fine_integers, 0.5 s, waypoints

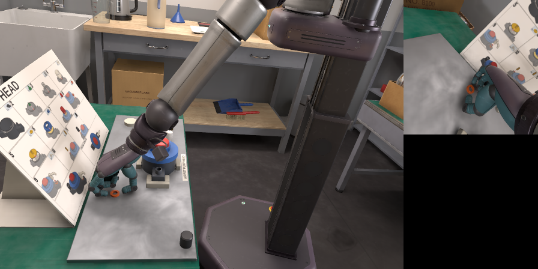R 455 466 6, 0 0 -100, 85 53 0, 19, tips 16 23 106, 17 70 107, 6 44 74, -10 40 66, -21 39 60. Camera 199 975 512, 11 -87 -49, -97 -19 12
45495,46578,602,-15187,-27479,6,1856,1642,2334,10606,1702,7025,10735,622,4355,7433,-988,4018,6616,-2101,3923,5956

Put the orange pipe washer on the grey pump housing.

45483,46560,588,-15274,-27430,-46,1000,1742,2834,10606,1728,6180,10747,624,4339,7382,-996,3994,6577,-2153,3935,5961
